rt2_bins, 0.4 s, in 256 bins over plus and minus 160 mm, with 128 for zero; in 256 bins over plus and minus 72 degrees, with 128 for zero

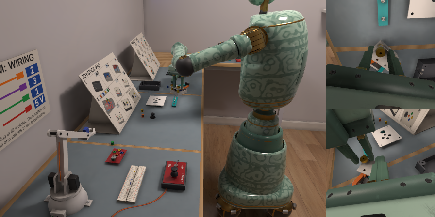R 524 154 871, -11 91 -39, 99 12 0, 0. L 472 184 860, 1 1 -100, 99 12 1, 33. Base. Camera -161 1438 1372, 46 -78 -43, -86 -50 -1

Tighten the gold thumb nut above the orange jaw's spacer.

0 128 128 127 128 128 128 255 128 128 127 128 128 128 254 128 128 128
